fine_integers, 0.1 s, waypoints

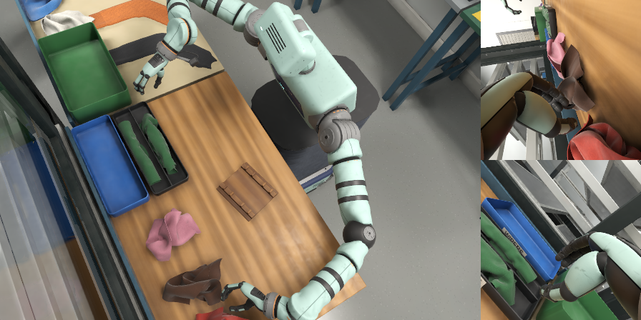R 589 -175 962, 33 7 -94, 92 21 34, 42, tips 13 12 105, 18 67 105, 4 66 106. L 663 491 855, 78 -6 -62, -6 98 -17, 21, tips 13 -23 104, 18 -56 106, 4 -57 105. Base. Camera 741 506 1938, -27 -31 -91, -87 49 8
58855,-17519,96235,18087,22655,3948,4153,1264,1225,10459,1763,6653,10540,361,6623,10569,66337,49124,85540,-1622,22413,-1594,2117,1279,-2262,10416,1755,-5619,10550,352,-5658,10535,0,0,0

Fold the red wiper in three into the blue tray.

58893,-17504,96229,18111,22721,3927,4140,1264,1282,10459,1757,6619,10541,366,6549,10564,66675,49065,84337,-1747,22456,-1560,1501,1286,-2500,10368,1755,-5379,10500,353,-5469,10485,15,-66,-1
